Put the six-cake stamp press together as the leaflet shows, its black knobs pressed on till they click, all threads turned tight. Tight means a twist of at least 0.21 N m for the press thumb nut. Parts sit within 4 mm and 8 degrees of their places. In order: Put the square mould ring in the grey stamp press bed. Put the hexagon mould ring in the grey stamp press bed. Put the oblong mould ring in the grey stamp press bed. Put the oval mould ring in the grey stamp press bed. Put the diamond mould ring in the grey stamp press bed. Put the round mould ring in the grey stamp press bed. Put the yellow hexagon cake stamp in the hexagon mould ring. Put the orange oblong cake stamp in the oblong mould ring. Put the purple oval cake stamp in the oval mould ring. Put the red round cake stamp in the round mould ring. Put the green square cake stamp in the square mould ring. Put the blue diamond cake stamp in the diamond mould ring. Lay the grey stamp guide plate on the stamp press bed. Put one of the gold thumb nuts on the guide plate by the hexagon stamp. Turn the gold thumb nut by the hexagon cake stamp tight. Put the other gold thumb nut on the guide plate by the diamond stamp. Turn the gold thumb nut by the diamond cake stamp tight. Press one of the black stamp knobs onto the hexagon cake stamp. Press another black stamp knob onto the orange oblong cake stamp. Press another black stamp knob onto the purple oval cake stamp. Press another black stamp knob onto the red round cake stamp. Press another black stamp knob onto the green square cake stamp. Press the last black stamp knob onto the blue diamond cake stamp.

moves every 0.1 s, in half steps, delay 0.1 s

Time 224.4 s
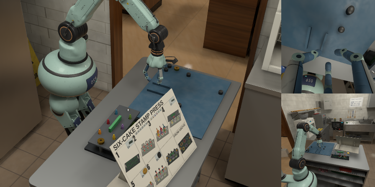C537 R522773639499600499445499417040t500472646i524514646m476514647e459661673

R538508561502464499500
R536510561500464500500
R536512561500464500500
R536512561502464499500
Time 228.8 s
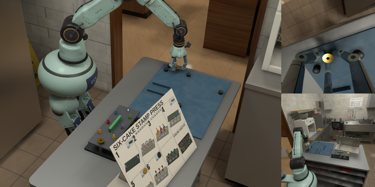C537 R553795696500600500525500403026t500478646i518510646m482510646e485678696

Rt500506498
hold
hold
R497480497
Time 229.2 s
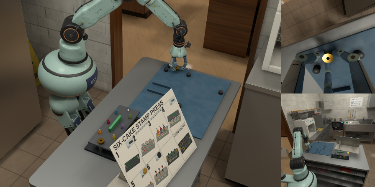C537 R553795696500600500525500403024t500479646i518510646m483510646e485678696

R492464488500498500500
R477458466500496500500
R464462445500492500500
R458470434500482500500
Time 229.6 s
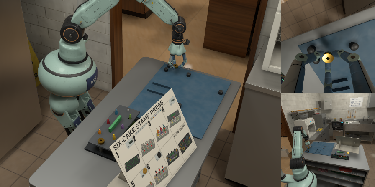C537 R549787689501600500528500404024t500479646i518510646m483510646e479672692

R458476434501470502500
R463480443501464502500
R468484450500464500500
R471486453498464501500
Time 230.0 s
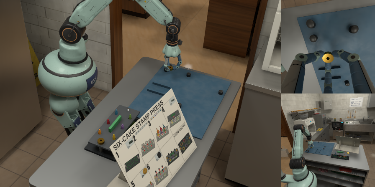C537 R541783676501600501551500414024t500479646i518510646m483510646e472667687

R471488453498462501500
R471488453500462500500
R471488453500464500500
R469488454500464500500i492497498m507495497
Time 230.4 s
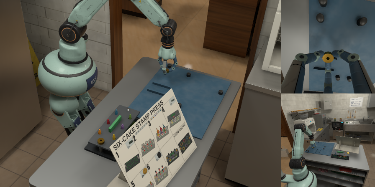C537 R535780666501600501573500431024t500479646i518510646m483510646e468664683

R469488454500464500500
R471490453499464503500
R471490453499464503500
R471490453500462500500
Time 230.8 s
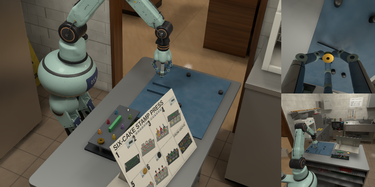C537 R528778656500600501589500454024t500479646i517510646m482509646e464662679

R469490454500462500500
R469490454500464500500
R471490453500464500500
R471490453500462500500
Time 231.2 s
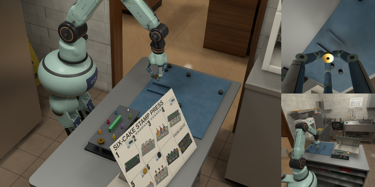C537 R522775645501600502598500481024t500479646i517510646m482509646e460660676

R469492454499462503500
R469492454499464503500
R471492453500464500500
R471492453500464500500
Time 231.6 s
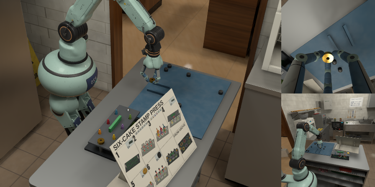C537 R515774635500600502600500509024t500479646i517510646m482509646e457659672

R471492453500464500500
R471492453500464500500
R470492451499462503500
R471492453499462503500
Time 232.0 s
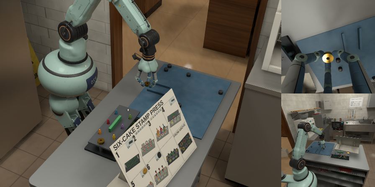C537 R509772624499600502593500536024t500479646i517510646m482509646e454659668

R469494454500464500500t500504499i493496496m509497496
R469494454500464500500
R471494453500464500500
R470494451499464503500
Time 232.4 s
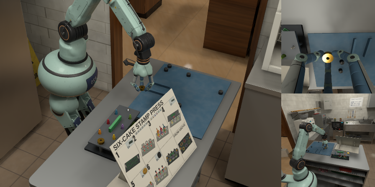C537 R503771615499600502581500558024t500479646i517510646m483510646e453660665

R468494450499464503500
R463494441500464500500
R455496433500470500500
R457498432498480501500
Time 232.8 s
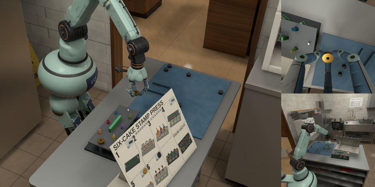C537 R494770601498600502561500579024t500479646i517510646m483510646e450662658

R462502439i493497497m507496497
R472508457500498500500
R482510472
R492506488
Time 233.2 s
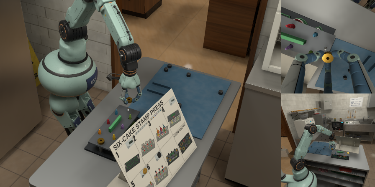C537 R488771590498600502558499582024t500479646i517510646m483509646e449664653

R499502496498500501500
hold
hold
hold
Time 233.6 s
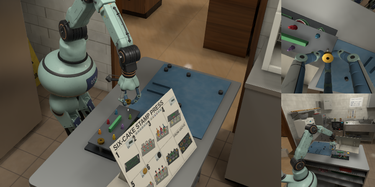C537 R488771590498600502558500582024t500479646i517510646m483509646e449665652

R500502500t500507497i490496495m510495495
R500506500499500503500t500508497i489495495m511494495
R500510500
R502510499498500501500t500508497i489495495m512494494
R500510500498500501500
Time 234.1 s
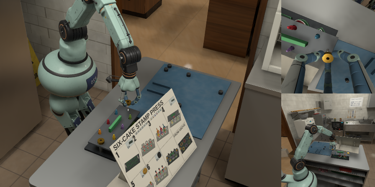C537 R488773590497600501558502582024t500479646i517510645m483509646e450665652

R500510500496500501500
R500512500
R500512500
R500510500
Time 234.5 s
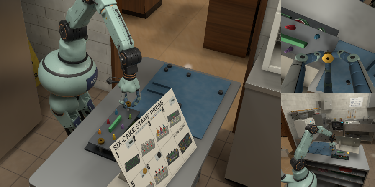C537 R488776590496600499558503581024t500480646i517510645m483509646e450666652

R500510500
R500512500
R500512500
R502510499
